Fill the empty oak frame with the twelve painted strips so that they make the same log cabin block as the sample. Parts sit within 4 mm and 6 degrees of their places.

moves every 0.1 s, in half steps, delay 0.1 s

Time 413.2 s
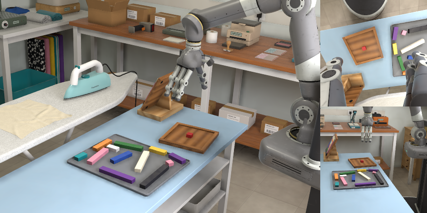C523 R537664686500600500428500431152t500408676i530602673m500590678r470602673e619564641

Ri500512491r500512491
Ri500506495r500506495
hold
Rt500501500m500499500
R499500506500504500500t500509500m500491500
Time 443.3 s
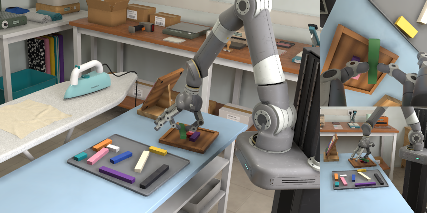C523 R536712691485599501401485505017t500478658i530611667m500518660r470611668e580568639

R597520526499558497500
R566518518501540498500
R535512510501520498500
R511506504501506498500
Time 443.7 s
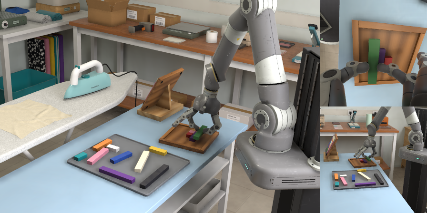C523 R554716695487599505410486541017t500478658i530611667m500518660r470611668e585567639

hold
hold
hold
R500504500
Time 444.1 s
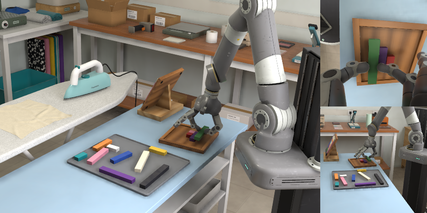C523 R554717696487599506411486543017t500478658i530611667m500518660r470611668e584567640

R497510501
R497512501
R500512500
R500514500499500502500
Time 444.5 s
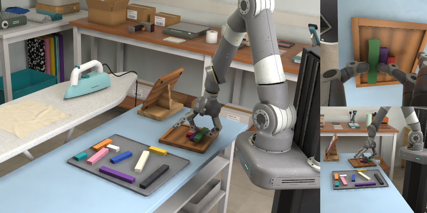C523 R554719696488599506410486542017t500478658i530611667m500518660r470611668e583568641

R497514501
R497512503
R496508501
hold
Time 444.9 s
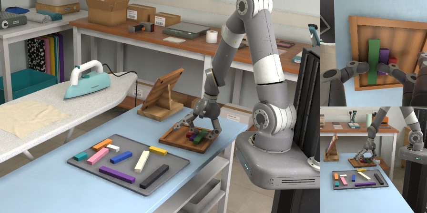C523 R554722696487599505411486542017t500478658i530611667m500518660r470611668e583569644

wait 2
Rt500501499m500498499
Rt500499500m500499500
Rt500498500m500502500
Rt500497500m500503500
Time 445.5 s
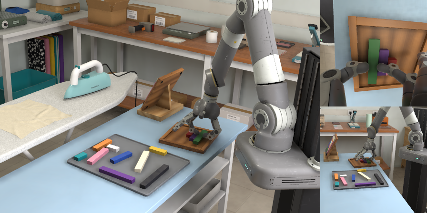C523 R553722696487599505411486542017t500477658i530611667m500518660r470611668e582569644

Ri500504497m500505500r500504497
Ri500509494r500509494
Ri500510492r500511492
Ri500508493r500509493
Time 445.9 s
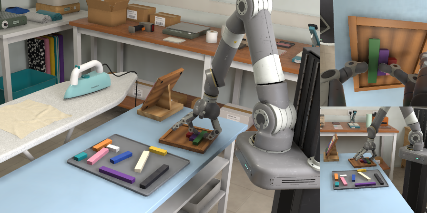C523 R553722696487599505411486542024t500475658i530618663m500522660r470617664e582569644

Ri500504496r500505495
Rr500503497
Ri500505496r500503497
R500498500i500505496r500503497
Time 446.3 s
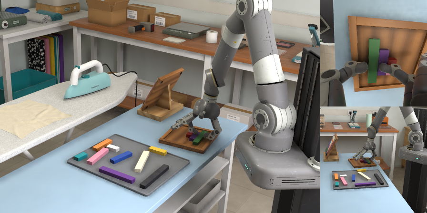C523 R553722696487599505411486542025t500475658i530619662m500523660r470621661e582569644

R500490500i500505496
R500478500501500498500i500503497r500505496
R490472492501490498500i500502498r500505496
R472474482501474498500
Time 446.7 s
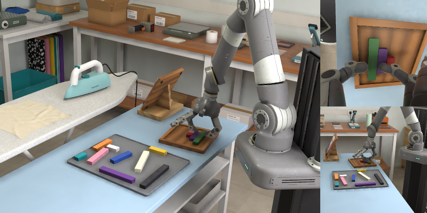C523 R553718696487599506410486541025t500474658i530622659m500523660r470623659e583568642

R449480468500454500500i500504496r500501499
R425486452500432500500
R410492442500418500500
R403498438500414500500r500502498
